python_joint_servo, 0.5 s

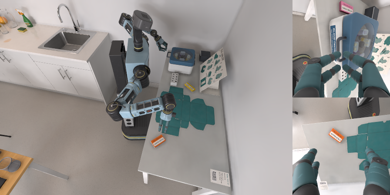R joints 99 128 -81 133 -83 106 115, 216 -471 272, 0 0 -100, 34 94 0, 112, tips 19 -66 131, 19 66 131, -19 66 131, -19 -66 131. L joints 62 135 -91 134 -66 26 -34, 316 452 191, 61 -15 -78, 75 -20 63, 4, tips 19 11 128, 19 -8 127, -19 -9 127, -19 11 128. Torso joints 716. Base. Camera 91 -909 1094, 1 61 -79, 100 -2 -1
right.servo_j([1.731, 2.238, -1.409, 2.319, -1.447, 1.846, 2.011])
right.gripper.move(0.112)
right.move_thumb(0.019, -0.066, 0.131)
right.move_index(0.019, 0.066, 0.131)
right.move_middle(-0.019, 0.066, 0.131)
right.move_ring(-0.019, -0.066, 0.131)
left.servo_j([1.085, 2.358, -1.581, 2.331, -1.157, 0.451, -0.595])
left.gripper.move(0.004)
left.move_thumb(0.019, 0.011, 0.128)
left.move_index(0.019, -0.008, 0.127)
left.move_middle(-0.019, -0.009, 0.127)
left.move_ring(-0.019, 0.011, 0.128)
torso.move(0.716)
base.move(0.000, 0.000, 0.000)

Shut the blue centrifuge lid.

right.servo_j([1.731, 2.238, -1.408, 2.318, -1.446, 1.847, 2.011])
left.servo_j([0.949, 2.360, -1.144, 2.312, -1.131, 0.831, -0.328])
left.gripper.move(0.018)
left.move_thumb(0.019, 0.017, 0.131)
left.move_index(0.019, -0.018, 0.132)
left.move_middle(-0.019, -0.018, 0.131)
left.move_ring(-0.019, 0.018, 0.131)
